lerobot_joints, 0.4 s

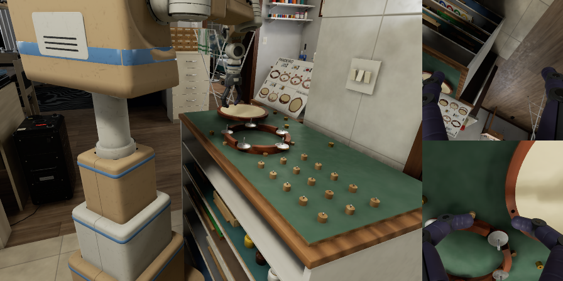R joints 88 10 -108 54 -73 9 147, 483 -198 980, 0 0 -100, 98 -19 0, 46, tips 0 -32 130, 0 31 131. L joints 44 98 -46 116 -62 21 15, 306 429 1098, 24 -41 -88, 24 90 -35, 126, tips 0 75 146, 0 -74 147. Torso joints 643. Base. Camera -533 -633 1290, 81 43 -40, 47 -88 3
{"right_j1.pos": 87.8, "right_j2.pos": 10.0, "right_j3.pos": -107.8, "right_j4.pos": 53.9, "right_j5.pos": -73.3, "right_j6.pos": 8.7, "right_j7.pos": 146.8, "right_grip.pos": 36, "right_thumb_x.pos": 0.0, "right_thumb_y.pos": -31.5, "right_thumb_z.pos": 130.4, "right_index_x.pos": 0.0, "right_index_y.pos": 30.8, "right_index_z.pos": 131.0, "left_j1.pos": 44.2, "left_j2.pos": 97.7, "left_j3.pos": -46.1, "left_j4.pos": 116.2, "left_j5.pos": -62.2, "left_j6.pos": 20.7, "left_j7.pos": 14.8, "left_grip.pos": 100, "left_thumb_x.pos": 0.0, "left_thumb_y.pos": 74.5, "left_thumb_z.pos": 146.0, "left_index_x.pos": 0.0, "left_index_y.pos": -74.0, "left_index_z.pos": 146.6, "t1.pos": 643.1, "forward.pos": 0.0, "left.pos": 0.0, "turn_left.pos": 0.0}

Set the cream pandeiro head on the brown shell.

{"right_j1.pos": 87.9, "right_j2.pos": 10.1, "right_j3.pos": -107.4, "right_j4.pos": 54.1, "right_j5.pos": -73.6, "right_j6.pos": 8.4, "right_j7.pos": 146.8, "right_grip.pos": 37, "right_thumb_x.pos": 0.0, "right_thumb_y.pos": -31.7, "right_thumb_z.pos": 130.4, "right_index_x.pos": 0.0, "right_index_y.pos": 31.0, "right_index_z.pos": 131.0, "left_j1.pos": 61.1, "left_j2.pos": 80.4, "left_j3.pos": -67.7, "left_j4.pos": 113.2, "left_j5.pos": -66.5, "left_j6.pos": 12.3, "left_j7.pos": 59.5, "left_grip.pos": 100, "left_thumb_x.pos": 0.0, "left_thumb_y.pos": 74.5, "left_thumb_z.pos": 146.0, "left_index_x.pos": 0.0, "left_index_y.pos": -74.1, "left_index_z.pos": 146.6, "t1.pos": 642.2, "forward.pos": 0.0, "left.pos": 0.0, "turn_left.pos": 0.0}
